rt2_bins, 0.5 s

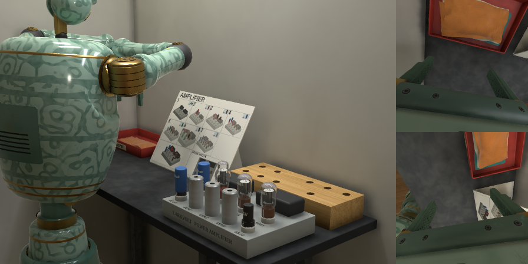R 466 37 220, 4 -2 -100, 91 -41 4, 110. L 566 183 226, 3 -3 -100, -41 -91 1, 110. Base. Camera -1261 -1157 624, 86 44 -24, 46 -89 0

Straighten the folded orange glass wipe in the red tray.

1 128 128 128 128 128 128 0 128 128 128 128 128 128 0 128 128 128
